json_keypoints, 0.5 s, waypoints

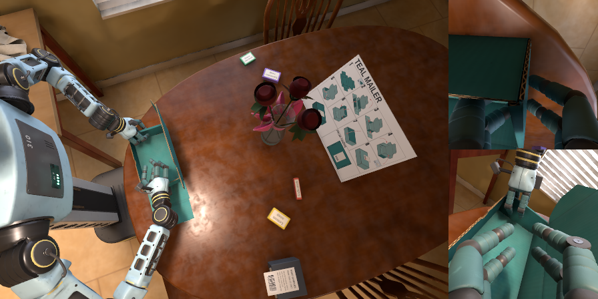R 333 -30 881, -4 92 -38, 80 26 55, 22, tips 19 -19 131, 19 19 131, -19 19 131, -19 -19 131. L 315 145 783, 38 -10 -92, 1 99 -11, 7, tips 18 13 128, 19 -10 127, -19 -11 127, -19 11 127. Base. Camera 511 -301 1825, 10 25 -96, 94 -34 1
{"right": {"points": [337.8, -140.9, 926.1, 316.5, -35.3, 869.2, 349.7, -24.5, 892.1], "thumb": [18.6, -19.0, 130.8], "index": [18.6, 19.0, 131.3], "middle": [-18.6, 18.7, 131.0], "ring": [-18.6, -18.5, 131.2]}, "left": {"points": [269.4, 157.5, 893.7, 314.8, 158.4, 781.9, 314.6, 131.8, 784.7], "thumb": [18.3, 12.7, 127.8], "index": [18.6, -10.2, 126.6], "middle": [-18.6, -11.1, 126.8], "ring": [-18.6, 11.1, 127.4]}, "base": [0.0, 0.0, 0.000]}

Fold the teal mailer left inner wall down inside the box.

{"right": {"points": [324.4, -104.1, 959.6, 328.1, -19.1, 872.3, 341.2, 3.8, 905.6], "thumb": [18.6, -18.8, 130.7], "index": [18.6, 19.2, 130.8], "middle": [-18.6, 18.9, 130.8], "ring": [-18.6, -18.6, 131.1]}, "left": {"points": [269.5, 157.6, 889.9, 314.0, 155.3, 778.0, 313.7, 135.4, 780.1], "thumb": [18.3, 6.8, 127.1], "index": [18.6, -4.4, 125.8], "middle": [-18.6, -4.1, 124.8], "ring": [-18.6, 4.2, 126.5]}, "base": [0.1, -0.1, 0.000]}
